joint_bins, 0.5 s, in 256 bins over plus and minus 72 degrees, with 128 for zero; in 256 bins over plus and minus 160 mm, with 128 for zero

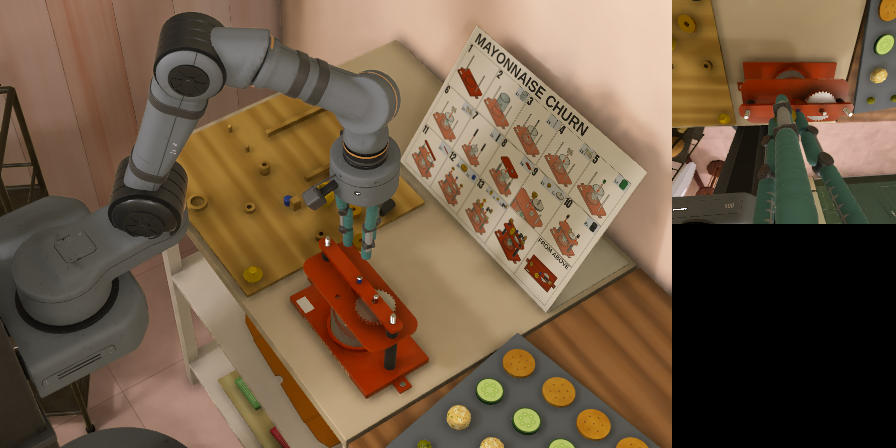R joints -4 39 12 105 -20 75 -100, 479 -169 1016, 0 1 -100, 69 -72 0, 27. Torso joints 734. Base. Camera -110 -977 2265, 35 53 -77, 83 -55 0

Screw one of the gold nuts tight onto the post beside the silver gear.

151 118 135 118 126 132 68 37 128 128 128 128
